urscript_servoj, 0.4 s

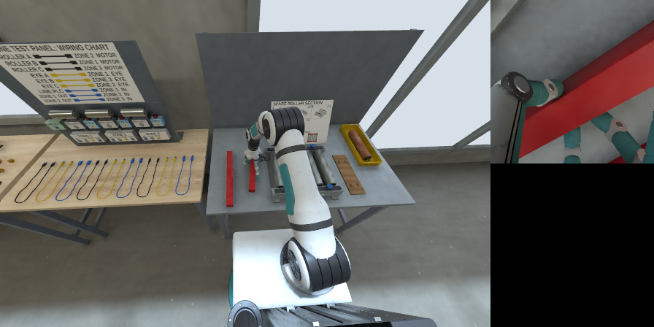R joints -10 57 84 0 39 -74, 654 100 34, 0 0 -100, 11 99 -1, 39, tips 0 -28 148, 112 -36 129, 16 22 148, -16 22 147, -113 -37 129. Torso joints 768. Base. Camera 17 183 886, 60 -3 -80, -6 -100 0
servoj([-0.1669, 0.9885, 1.4714, -0.0056, 0.6824, -1.2913])
rq_move(192)
set_thumb([0.000, -0.028, 0.148])
set_index([0.112, -0.036, 0.129])
set_middle([0.016, 0.022, 0.148])
set_ring([-0.016, 0.022, 0.147])
set_little([-0.113, -0.037, 0.129])
set_torso([0.768])
set_base([0.000, 0.000, 0.0000])

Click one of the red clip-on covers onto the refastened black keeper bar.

rq_move(222)
set_thumb([0.000, 0.005, 0.127])
set_index([0.104, -0.034, 0.136])
set_middle([0.001, 0.000, 0.131])
set_ring([-0.001, 0.000, 0.132])
set_little([-0.105, -0.034, 0.136])
set_base([0.000, 0.000, 0.0003])
